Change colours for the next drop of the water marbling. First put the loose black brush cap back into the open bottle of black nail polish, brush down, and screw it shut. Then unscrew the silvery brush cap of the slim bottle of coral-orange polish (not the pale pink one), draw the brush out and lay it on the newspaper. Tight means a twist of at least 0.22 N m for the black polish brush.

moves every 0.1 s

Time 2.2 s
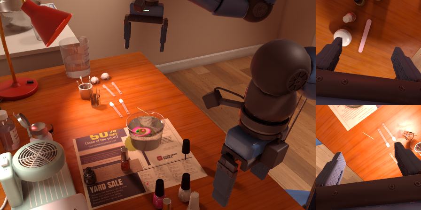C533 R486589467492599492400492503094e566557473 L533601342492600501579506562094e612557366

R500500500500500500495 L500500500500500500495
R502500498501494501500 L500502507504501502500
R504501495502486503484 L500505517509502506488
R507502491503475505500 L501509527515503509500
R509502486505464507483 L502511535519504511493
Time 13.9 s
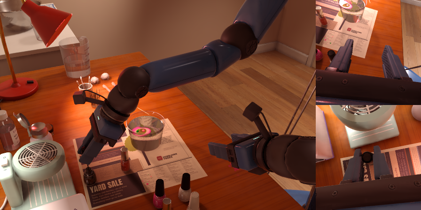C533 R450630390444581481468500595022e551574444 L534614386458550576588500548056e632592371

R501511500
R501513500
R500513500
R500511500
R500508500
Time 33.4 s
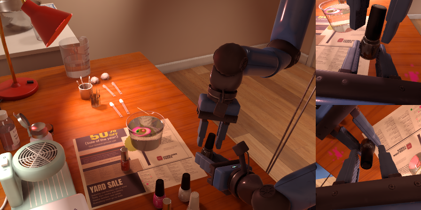C533 R530629403486598485401486505038e592592467 L527640404453523585588523542032e625591371

R501499500497515498500
R500500499490521498500
R499500498482524500500
R499499499476516504500
R499498498474506508500
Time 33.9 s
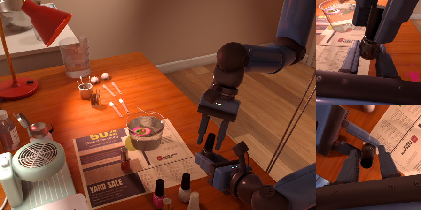C533 R530629402477590462409493540038e600593475 L527640404453523585588522542032e624591371

R500497498474500510500
R500496497475498511500
R499497498479498510500
R499497499483499508479
R500498500490500505500
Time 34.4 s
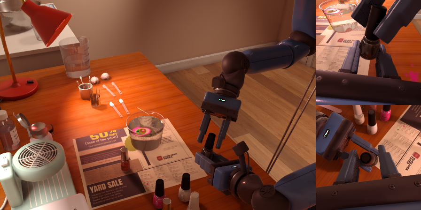C533 R529628401465565432409493541038e616590486 L527640404453523585588523542032e624591371

hold
hold
hold
hold
hold
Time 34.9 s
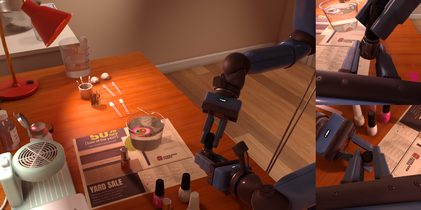C533 R530628401464563431409493541022e617590486 L527640404453523585588522542032e624591371

R500500500500500500494
hold
hold
hold
L500500500500500500522
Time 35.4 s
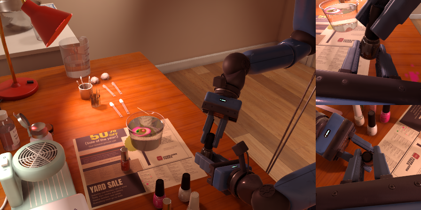C533 R530628401464562431409493541022e617590487 L527640404453523585588522542032e624591371

hold
hold
hold
L501499500
hold
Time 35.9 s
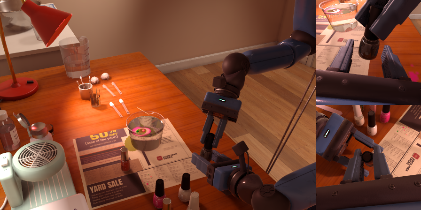C533 R529628401464563431409493541022e617590486 L527640404453523585588522542054e625591371

R500499500
R498491499 L503498495
R496480499 L507494487
R493466499 L509492483
R491454498 L509493484
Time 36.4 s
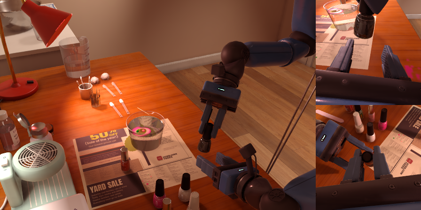C533 R527617401464563431409493541022e616590485 L530637398453523585588522542054e627591371

R480454497500502499500 L507496490
R467462495501504498500 L502498496
R455476493502507497500
R448491492503509497500 L499500500
R445498492502510497500
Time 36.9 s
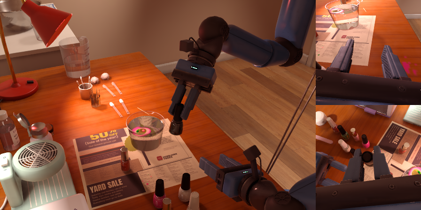C533 R505603397459566437414496551022e596593473 L531637396453523585588522542054e629591371

R445500492502510496500
R445500493503510496500
R445500493503510497500
R445500493503510497500
R444500492503510496500
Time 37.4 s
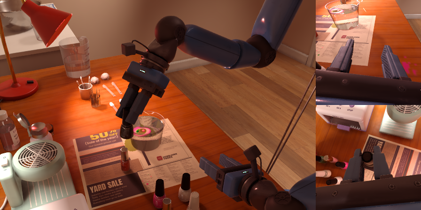C533 R474603393454573449425499566022e571588459 L532636397453523585588522542054e629591371

R446503492503510496500
R448508493502510497500
R459520494502508498500
R474534496501505499500
R487543497
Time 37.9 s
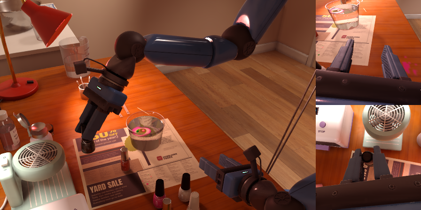C533 R453611390452577458434500576022e552577451 L531637396453523585588522542054e629591371

R495546498
R499547499
R500547499
R500538499
R501525500500500500516
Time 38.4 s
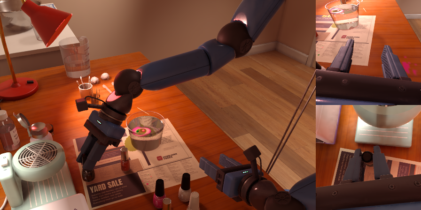C533 R450636389451576458435500576022e549575449 L531637396453523585588522542054e629591371

R502513500
hold
hold
R501501500
hold
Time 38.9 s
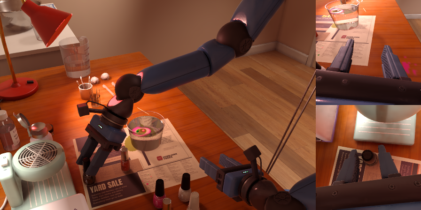C533 R451638390451576458435500576038e549574449 L532636397453523585588522542054e629591371

R500500500
hold
hold
hold
hold
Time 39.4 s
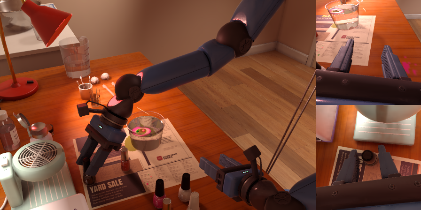C533 R451638390451577458435500576038e549574449 L531636397453523585588522542054e629591371

hold
hold
hold
hold
R503492503
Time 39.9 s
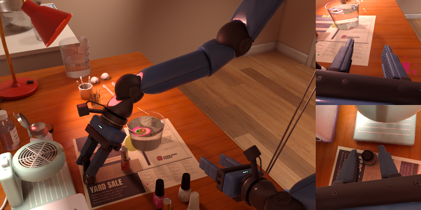C533 R451638390452577458435500576038e549574449 L531637397453523585588522542054e629591371

R507483506
R511475509
R517471512501500500500
R527478516502500499500
R536488519502500498500
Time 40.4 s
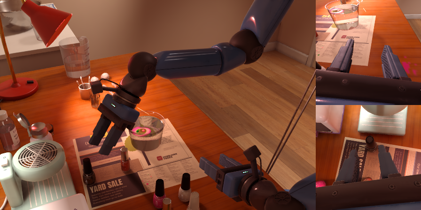C533 R459626395452577459435500576038e559582455 L531637397453523585588522542054e629591371

R540494520502499497500
R540497520502499497500
R530504515502500498500
R519510510501500498500
R509508504
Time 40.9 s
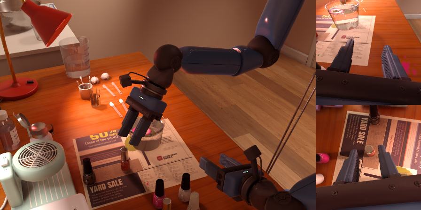C533 R477627404456581461434500575038e574589462 L532636397453523585588522542054e629591371

hold
hold
hold
R498506499
R496513497501500500500
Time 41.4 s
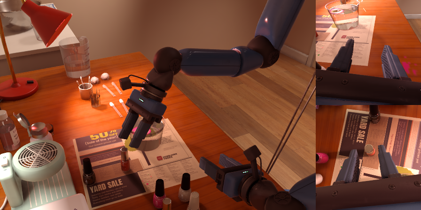C533 R477628404456581461434500575038e574589462 L531636397453523585588522542054e629591371

R494518495
R492520494
R492518494
R494513495
R497506497
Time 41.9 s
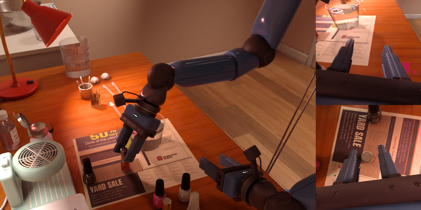C533 R473638401456581462434500575038e571587460 L531637396453523585588522542054e629591371

hold
hold
R501500501500500500476
hold
R500499500
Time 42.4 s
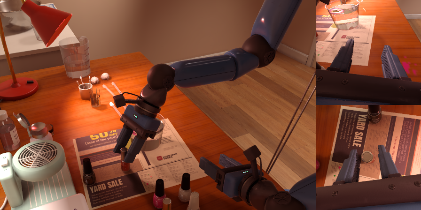C533 R473639401456581462434500575038e570587460 L531636397453523585588522542054e629591371

hold
hold
R500500500
hold
hold
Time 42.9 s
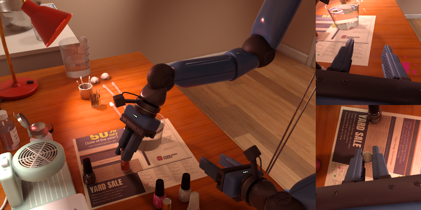C533 R473638401456581462434500575018e570587460 L531636397453523585588522542054e629591371

R500500500500500500495
hold
hold
R504488501
R509475502499498501500
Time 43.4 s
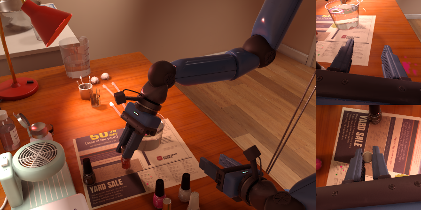C533 R474635401456581461434500575018e571588460 L531637396453523585588522542054e629591371

R521469502498495502500
R535469502498492503500
R545476500497489505500
R550484499496487505500
R552488499496486505500
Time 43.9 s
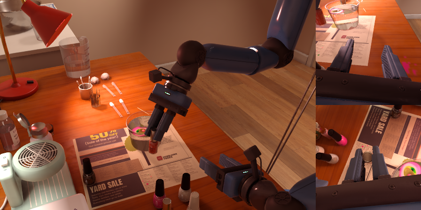C533 R496622402458575449421498562018e587592468 L532636397453523585588522542054e629591371

R552489499496485505500
R552492499496486505500
R551496499496487505500 L499500501500500500496
R546506499497490504500 L496502508
R539516500498493503500 L492505515501500499491
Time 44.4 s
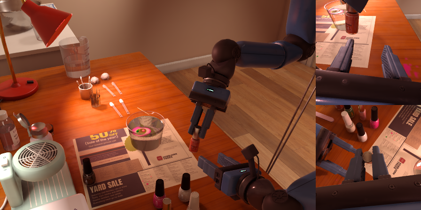C533 R521620401464569437410493544018e609592480 L531637398453523585588522542054e628591371

R528520501 L491506517501500498500
R517519501 L492506516500500498500
R510513499 L494503511500500499466
R502504500 L498501503
hold
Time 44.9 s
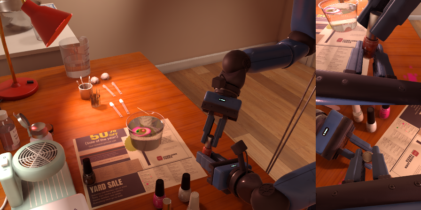C533 R530628401465568435409493541018e615590486 L527639404454523585588519543022e625591371

hold
hold
hold
R500499500500500500518
hold
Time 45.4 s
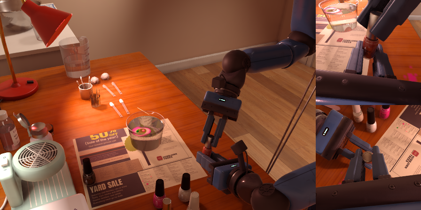C533 R530628401465568435409493541018e615590486 L527639404454523585588519543022e624591371

hold
hold
hold
hold
R500501500503500498500
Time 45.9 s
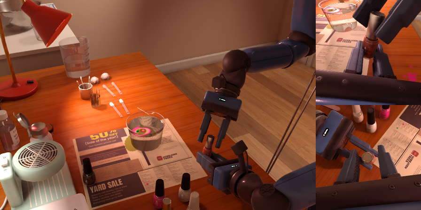C533 R530628401466568436409493541036e615590486 L527639404454524585588519543022e625591371

R500502501509500496500
R500502501516501493500
R501503501521502491500
R501503502523502490500
R501502503523502489500
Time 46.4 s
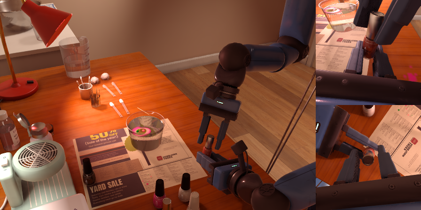C533 R530629402477590464409493541036e603592478 L527639404454524585588519543022e625591371

R501501503521502490500
R501500502517501493500
R501499502511500495500
R501499501505500497500
hold
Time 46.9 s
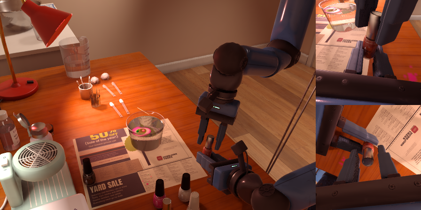C533 R530629403486598485409493541036e592592467 L527639404454523585588519543022e625591371

hold
L500498501500500499500
R500500500500500500473 L501497502
hold
hold
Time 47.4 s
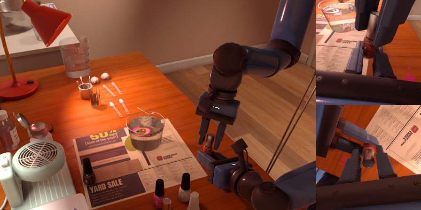C533 R530629403486598485409493541023e592592467 L528639405454524585588519543022e625591372

hold
hold
hold
R500500500500498501500
R500500500502487503500
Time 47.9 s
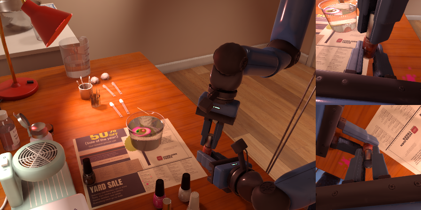C533 R530629403486598485409493540018e592592467 L528639405454524585588519543022e625591372

R500500500504474504500
R501499500505465505500
R500499500506461506500
R500500500507454507500
R500500500507448508500
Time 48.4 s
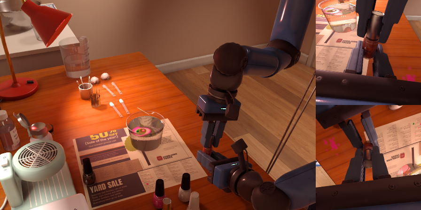C533 R530629403486598485408482465018e592592467 L528639405454524585588518543022e625591371

R500499500508446509500
R500499500508445509500
R499499500508444509500
R499500500508445509500
R499500500508445509500
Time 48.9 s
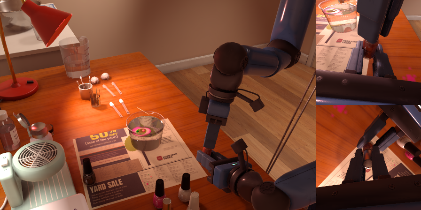C533 R530629403486598485489484402018e592592468 L527639405454524585588519543022e625591371

R499499500508445509500
R499499500508444509500
R499499499508444509500
R499499499508445509500
R499499499507445509500
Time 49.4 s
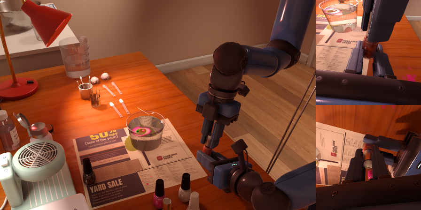C533 R530629403486598486582503442018e592592467 L527639404454524585588519543022e625591371

R500499499507444509500
R500499499508444509500
R500499499507445509500
R500500499507445509500 L500500501
R500500499507444509500
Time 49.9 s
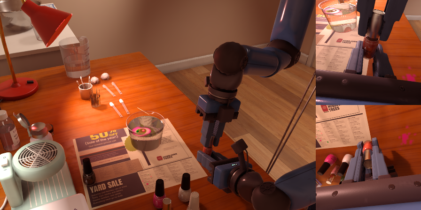C533 R530629403486598486588519543018e592592467 L528639404454524585588519543022e625591371

R500499499507444509500
R500499499508444509500
R500499499508444509500
R500500499507445508500
R500500500507445508500
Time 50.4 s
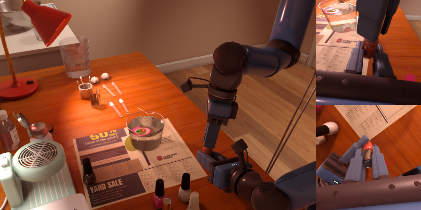C533 R530629403486598486502515599018e592592467 L528639405454524585588519543022e625591371

R501499500507444509500
R501499500507448508515
R501500500505468505500
R500500500501489502500
hold
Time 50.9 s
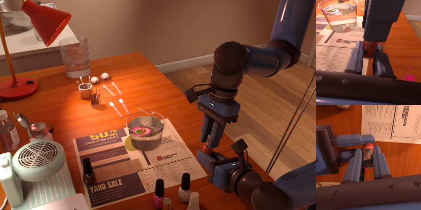C533 R530629403485598485444504582021e592592467 L528639405454524585588519543022e625591371

R500500500500500500500
hold
R500499500499504499500
R500499500497523496500
R500500500494542494500
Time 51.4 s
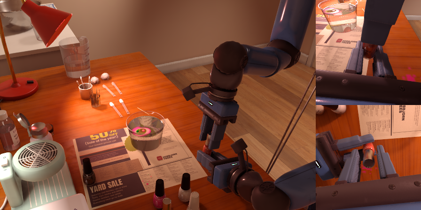C533 R530628403486598485465509593033e592592467 L528639405454524585589519543022e625591371

R500500500492551493500
R501500500492553492500
R501500500492553491500
R500500500493553492500
R500499500493553492500
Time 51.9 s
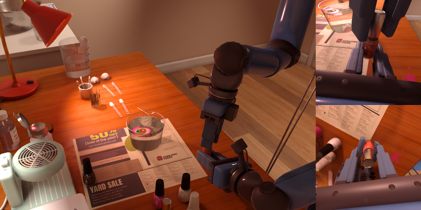C533 R530629403485598485561520576033e592592467 L528639405454524585589519543022e625591371

R500499500492553492500
R500500500492553492500
R500500500492552492500
R500500500492553492500
R500500500492553492500
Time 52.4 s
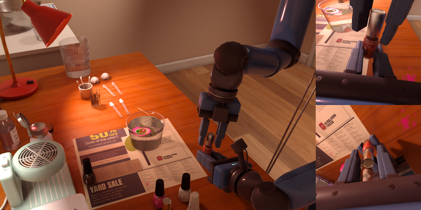C533 R530629403485598485598513485033e592592468 L528639405454524585589519543022e625591371

R500500500492553492500
R500500500492553491500
R500499500492553491500
R500499500493549492480
R501500500496530496500
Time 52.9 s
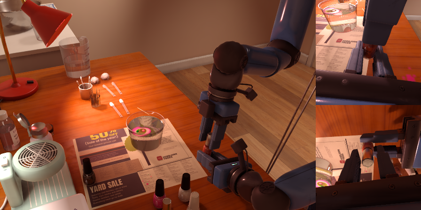C533 R530629403486598485546493411033e592592467 L528639405454524585589519543022e625591371

hold
R500500500500501500500
hold
hold
hold
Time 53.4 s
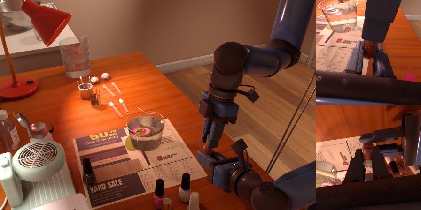C533 R530629403485598485543493410018e592592467 L528639405454524585589519543022e625591371

hold
R501499500500497500493
R501499500503481503504
R500499500505463506500
R500499500506455506500
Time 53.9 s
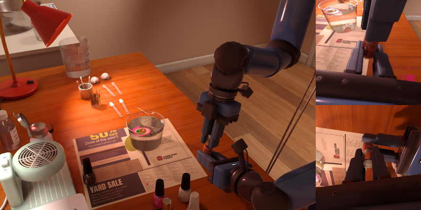C533 R530629403485598485573500432018e592592468 L528638405454524585588519543022e625591371

R500499500507454507500
R500500500507453507500
R500499500507453507500
R500499500507454508500
R500499500506454508500
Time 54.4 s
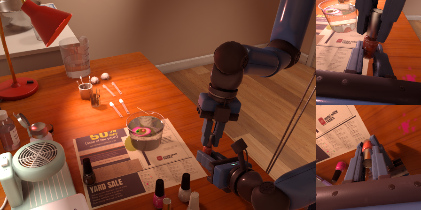C533 R530628403486598485598516515018e592592467 L527639405454524585588519543022e625591371

R500499500506453507500
R500499501506457507515
R500499500504473505500
hold
hold
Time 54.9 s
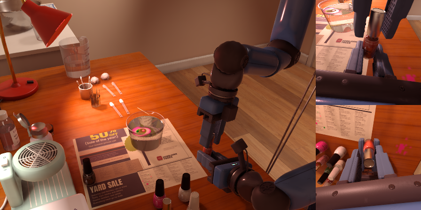C533 R530628403486598485576520561033e592592467 L528639405454524585589519543022e625591371

R500500500
hold
hold
hold
R500500500501489502500
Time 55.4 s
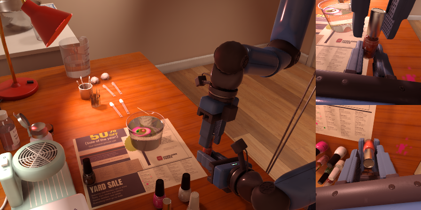C533 R530628403485598485575521563033e592592467 L528639405454524585589519543022e625591371

R500500500503477504500
R500500501507467507500
R500500501509461512500
R500500500511471521500
R499500500511487529500
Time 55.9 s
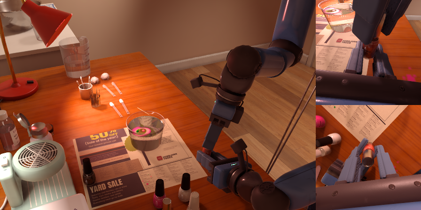C533 R530629403467594490525519595033e595593470 L527639405454524585589519543022e625591371

R500499500510498532500
R500498501508504532500
R500497501506506531500
R500497501506505530500
R500497500506504527500
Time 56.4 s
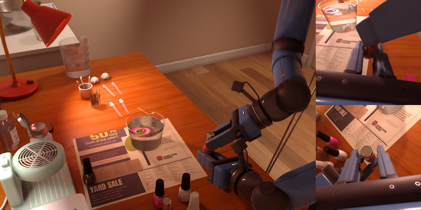C533 R530628403424565505521517596033e599593477 L528639405454524585589519543022e625591371

R501496500504504522480
R501497500502503512500
hold
R500499500500500500500
hold
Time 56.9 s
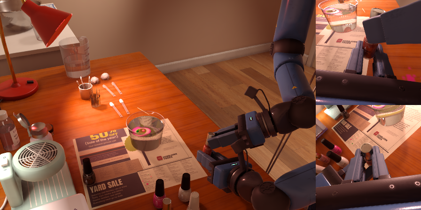C533 R531627403413547511521518596018e598593475 L528638405454524585588519543022e625591371

hold
R500500500
R500500500500500500494
hold
hold
